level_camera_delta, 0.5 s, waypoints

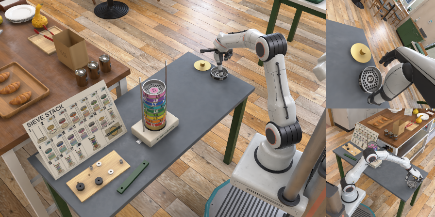R 335 1227 1546, 17 99 -2, 7 1 100, 120, tips 21 -4 177, 34 137 178, 9 137 178, -14 57 94, -30 55 84. Base. Camera 1303, 0 72 70, 100 0 0

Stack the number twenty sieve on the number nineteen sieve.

R499512500501500500499t501501500i500500500m500499500r500500500l500500500
